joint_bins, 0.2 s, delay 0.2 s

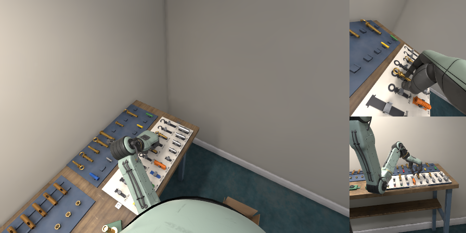R joints -46 5 117 -34 -98 49, 478 264 52, 5 0 -100, 97 -25 5, 5, tips 19 37 149, 22 71 148, 8 52 90, -13 48 80. Torso joints 663. Base. Camera 102 20 791, 63 18 -76, 27 -96 0

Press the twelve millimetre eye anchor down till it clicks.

128 133 139 126 115 119 20 128 128 128 128 128 129 128 128 128 128 128 128 128 128 128 128
